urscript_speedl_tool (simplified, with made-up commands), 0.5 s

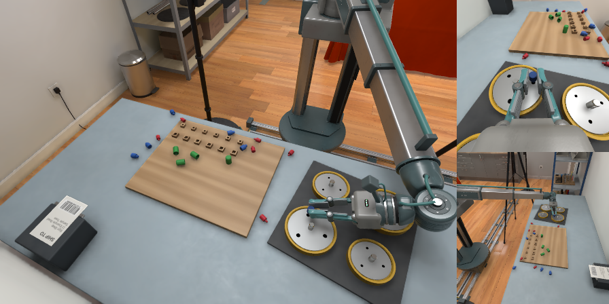R 172 574 309, -91 34 24, 25 0 97, 14. Base. Camera 633, -5 75 66, 100 7 0

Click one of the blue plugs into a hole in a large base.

speedl(in_tool([-0.013, 0.000, 0.008, 0.00, 0.00, 0.00]), a=5)
rq_move(255)
set_base([0.000, 0.000, 0.000])
